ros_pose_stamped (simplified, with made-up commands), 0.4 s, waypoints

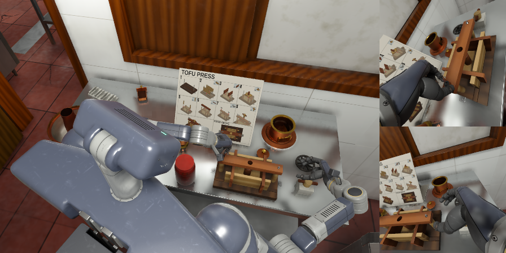R 581 -339 201, -4 77 -64, 100 5 0, 53, tips 14 12 124, 24 81 126, 6 81 125, -10 40 66, -22 39 59. L 502 -23 154, 0 1 -100, -89 45 0, 8, tips 31 -32 124, 15 -66 126, 6 -44 74, -10 -40 66, -22 -39 60. Base. Camera -107 -258 1179, 51 34 -79, 53 -85 -2
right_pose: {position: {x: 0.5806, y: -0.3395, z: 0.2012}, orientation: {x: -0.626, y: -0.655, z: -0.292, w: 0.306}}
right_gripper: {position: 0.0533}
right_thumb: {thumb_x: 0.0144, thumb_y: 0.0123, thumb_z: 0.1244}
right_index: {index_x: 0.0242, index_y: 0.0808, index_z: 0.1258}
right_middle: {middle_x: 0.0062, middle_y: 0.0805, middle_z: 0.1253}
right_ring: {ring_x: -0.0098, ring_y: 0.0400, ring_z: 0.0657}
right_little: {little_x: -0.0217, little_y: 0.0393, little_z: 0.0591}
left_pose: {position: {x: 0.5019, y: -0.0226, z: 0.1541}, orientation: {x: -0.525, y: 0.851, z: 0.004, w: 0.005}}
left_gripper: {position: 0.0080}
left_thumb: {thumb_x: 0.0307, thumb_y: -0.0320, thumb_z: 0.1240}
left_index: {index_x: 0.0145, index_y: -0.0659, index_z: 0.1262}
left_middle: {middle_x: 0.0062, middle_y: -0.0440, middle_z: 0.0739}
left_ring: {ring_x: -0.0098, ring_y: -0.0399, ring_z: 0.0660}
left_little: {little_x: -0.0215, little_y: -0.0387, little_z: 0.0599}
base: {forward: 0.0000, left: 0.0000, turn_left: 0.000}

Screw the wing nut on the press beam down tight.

right_pose: {position: {x: 0.5804, y: -0.3401, z: 0.2010}, orientation: {x: -0.626, y: -0.655, z: -0.292, w: 0.306}}
right_gripper: {position: 0.0538}
right_thumb: {thumb_x: 0.0145, thumb_y: 0.0117, thumb_z: 0.1244}
right_index: {index_x: 0.0242, index_y: 0.0807, index_z: 0.1259}
right_middle: {middle_x: 0.0061, middle_y: 0.0803, middle_z: 0.1252}
right_ring: {ring_x: -0.0098, ring_y: 0.0402, ring_z: 0.0653}
right_little: {little_x: -0.0213, little_y: 0.0393, little_z: 0.0586}
left_pose: {position: {x: 0.4997, y: -0.0271, z: 0.1545}, orientation: {x: -0.466, y: 0.885, z: -0.001, w: 0.003}}
left_gripper: {position: 0.0000}
left_thumb: {thumb_x: 0.0080, thumb_y: -0.0327, thumb_z: 0.1236}
left_index: {index_x: 0.0155, index_y: -0.0573, index_z: 0.1242}
left_middle: {middle_x: 0.0061, middle_y: -0.0439, middle_z: 0.0738}
left_ring: {ring_x: -0.0098, ring_y: -0.0398, ring_z: 0.0660}
left_little: {little_x: -0.0213, little_y: -0.0386, little_z: 0.0599}
base: {forward: 0.0001, left: 0.0000, turn_left: 0.000}
